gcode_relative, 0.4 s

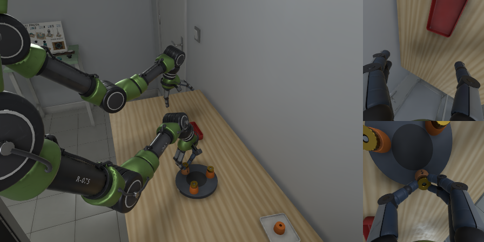R 552 125 65, -13 -3 -99, -98 -16 14, 15, tips 0 -17 143, 12 15 145, -12 14 145. L 689 443 195, 45 16 -88, -89 4 -45, 126, tips 0 75 145, 12 -74 147, -12 -74 147. Base. Camera 204 -536 817, 37 73 -58, 89 -46 -2

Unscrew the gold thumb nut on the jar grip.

T1 G91 G1 X0.4 Y-0.2 Z0.4 A0.0 B-0.3 C3.0 S0.0
T1 M100 (thumb) 0.0 -1.6 0.3
T1 M100 (middle) 0.0 0.7 1.0
T2 G91 G1 X-0.4 Y-0.1 Z0.3
